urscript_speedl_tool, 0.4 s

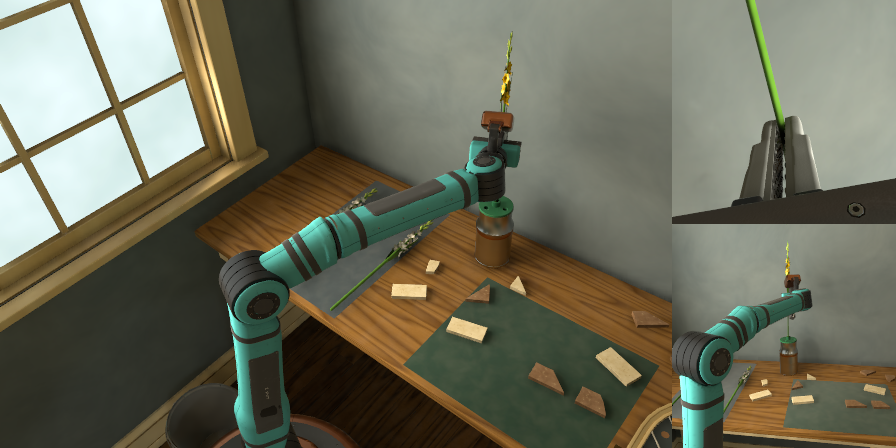R 316 853 1261, 36 12 93, -93 0 36, 5. Camera 1281, -7 66 75, 99 11 0

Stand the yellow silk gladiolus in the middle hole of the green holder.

speedl(in_tool([0.187, -0.002, 0.023, 0.00, 0.00, 0.00]), a=5)
rq_move(241)
